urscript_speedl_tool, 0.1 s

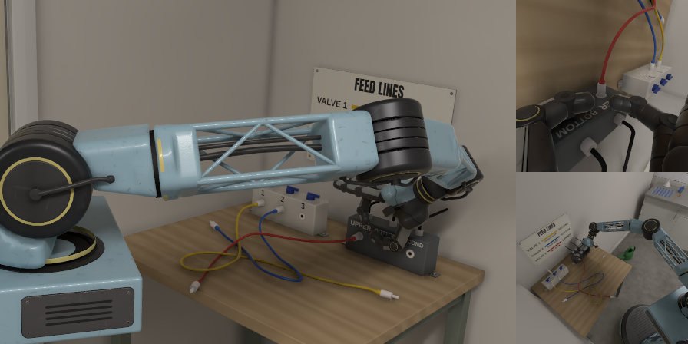R 296 551 1518, -53 69 49, -50 -72 48, 18, tips 0 -22 158, 30 124 158, 0 19 160, -30 122 159. Base. Camera 629, 2 27 96, 100 -6 0

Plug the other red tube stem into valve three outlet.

speedl(in_tool([0.082, 0.032, -0.005, 0.18, -0.01, 0.49]), a=5)
rq_move(225)
set_thumb([0.000, 0.000, 0.000])
set_index([0.000, 0.015, -0.006])
set_middle([0.000, 0.000, 0.000])
set_ring([0.000, 0.000, 0.000])
set_base([0.000, 0.000, 0.00])
